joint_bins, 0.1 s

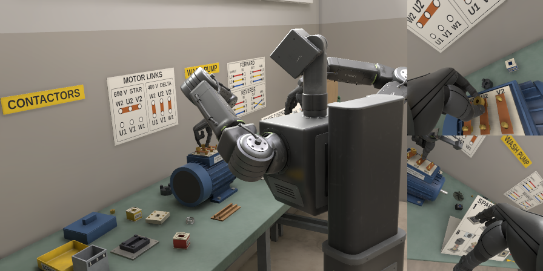R joints 170 74 -133 135 -84 81 -124, 382 -266 302, 0 0 -100, 100 0 0, 81, tips 13 -10 103, 18 89 104, 3 90 105, -11 90 102, -24 88 86. L joints 124 -2 -127 73 99 -80 110, 594 19 201, 0 0 -100, -70 -71 0, 5, tips 11 -27 104, 13 -51 105, 6 -38 53, -8 -35 47, -18 -35 43. Torso joints 642. Base. Camera -687 822 599, 82 -52 -23, -55 -84 -7

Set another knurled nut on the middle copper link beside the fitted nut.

128 128 128 128 128 128 128 255 128 128 128 128 128 128 128 128 128 128 128 128 128 128 128 132 140 131 147 115 148 108 0 128 128 128 128 128 128 128 128 128 128 128 128 128 128 128 128 128 128 128
